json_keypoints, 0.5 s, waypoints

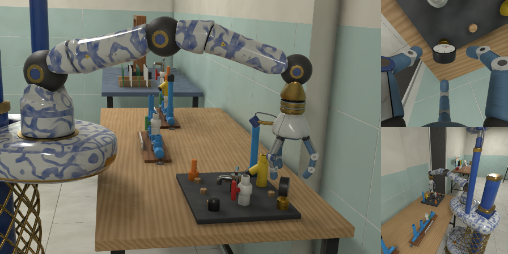R 695 75 877, -1 2 -100, 52 85 1, 79, tips 0 -48 146, 41 24 147, -41 23 147. Base. Camera 788 -1055 1259, -29 93 -25, 95 30 3
{"arm": {"points": [696.4, 72.5, 997.3, 669.6, 32.4, 876.7, 721.4, 117.0, 877.9], "thumb": [0.0, -48.1, 146.5], "index": [41.2, 23.8, 146.9], "middle": [-40.9, 23.5, 146.9]}, "base": [0.0, 0.0, 0.000]}

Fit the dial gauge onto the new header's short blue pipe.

{"arm": {"points": [695.4, 71.7, 938.0, 674.8, 44.1, 817.7, 713.2, 104.2, 818.4], "thumb": [0.0, -32.8, 146.5], "index": [28.3, 16.7, 147.0], "middle": [-27.5, 16.4, 146.9]}, "base": [0.1, 0.0, 0.000]}
